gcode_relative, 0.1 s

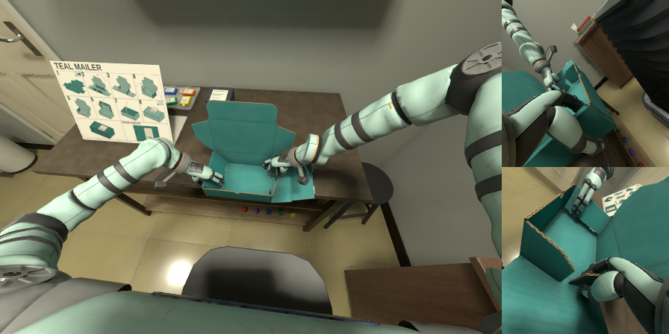R 450 -54 17, -4 -7 -100, 40 92 -8, 16, tips 14 46 100, 21 53 103, 4 97 103. L 380 183 32, 1 -10 -100, -8 99 -10, 53, tips 13 -8 104, 18 -73 105, 4 -74 105. Base. Head 6 50. Camera 126 8 559, 54 7 -84, 10 -99 -1

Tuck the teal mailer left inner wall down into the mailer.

T1 G91 G1 X0.0 Y0.0 Z0.0 A0.0 B0.0 C0.0 S1.2
T2 G91 G1 X1.5 Y0.1 Z-0.4 A0.0 B0.0 C0.0 S48.6
T2 M100 (thumb) 0.1 -1.5 0.0
